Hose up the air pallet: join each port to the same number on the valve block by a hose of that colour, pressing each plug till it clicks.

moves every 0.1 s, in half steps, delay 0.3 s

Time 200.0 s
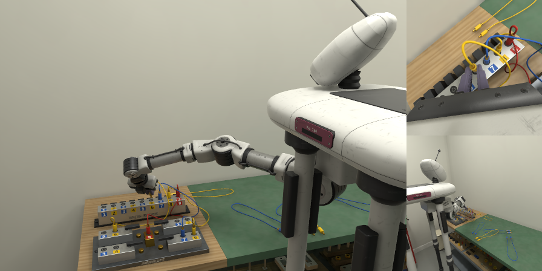C517 R441670589516576562597500476012e519605542

R500512500
R500512500
R500510500
R502512500
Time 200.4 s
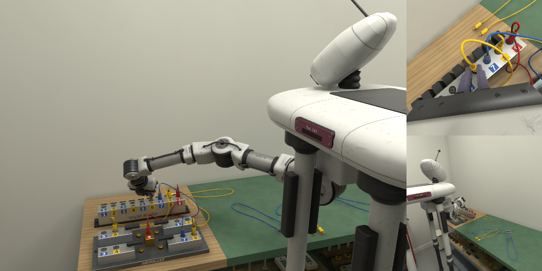C517 R441672589516577562597500476012e519606542

R502516500
R500518500
R500518500
R502520500
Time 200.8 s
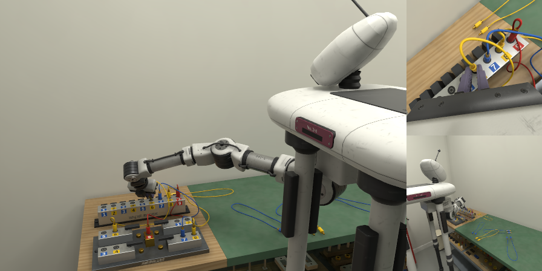C517 R440674589515576563597500476012e519608542

R502524502
R502528502
R500532502
R500534502
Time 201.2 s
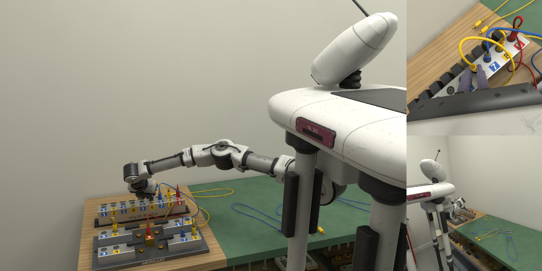C517 R440675589516576564597501476012e518609542

R502530500
hold
R502528500
R502522500e498500500
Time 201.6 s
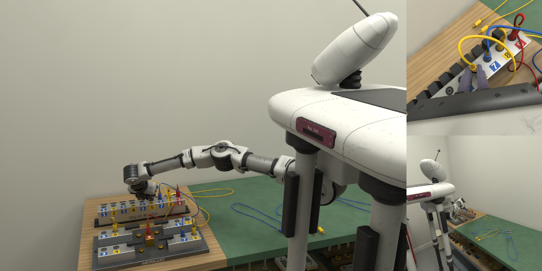C517 R440676589516575564597500475012e518610541

R502518500
R502514500
R502508500
R502504500
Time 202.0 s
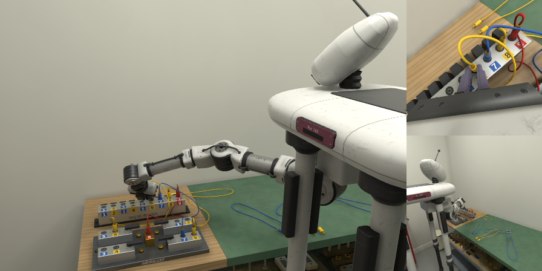C517 R440676589516575564597501475012e518609541

R502500500
hold
hold
R502500500500500500513
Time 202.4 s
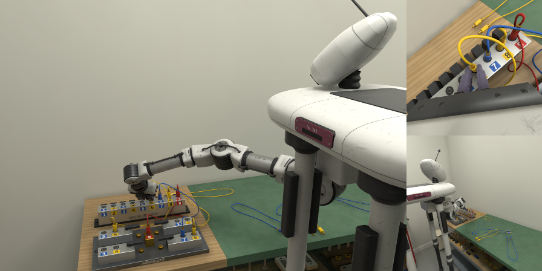C517 R440676589516576563597500476012e518608542

hold
hold
hold
hold
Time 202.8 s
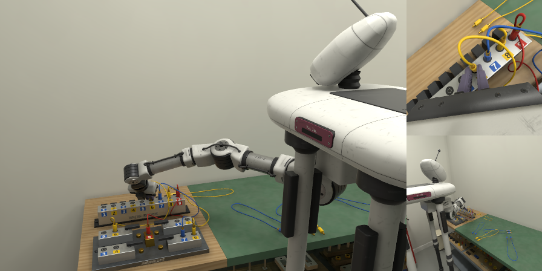C517 R440676589515576563597501476012e518608542

hold
R498492494
R496480486
R493466476498500500500
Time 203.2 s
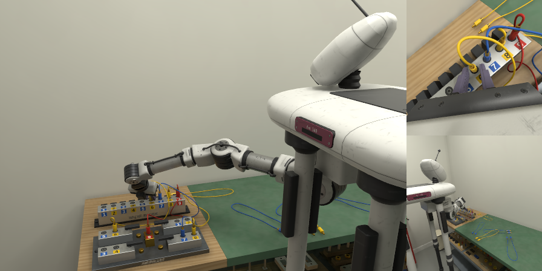C517 R441676589515576563597500476025e519608542

R493456468494498500500
R499458468492496502500
R509468476490494502500
R530482481484492502500e543460539
